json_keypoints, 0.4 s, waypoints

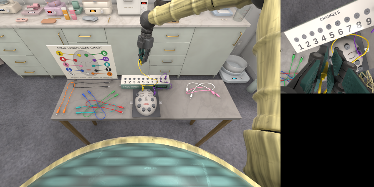R 806 -20 259, -13 10 -99, -62 -78 1, 11. Base. Camera 124 -1 808, 60 0 -80, 0 -100 0
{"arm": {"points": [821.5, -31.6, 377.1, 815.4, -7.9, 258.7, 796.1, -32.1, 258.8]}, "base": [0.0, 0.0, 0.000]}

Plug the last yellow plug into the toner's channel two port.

{"arm": {"points": [875.5, 41.9, 308.7, 848.3, 72.9, 195.3, 835.3, 50.5, 195.2]}}
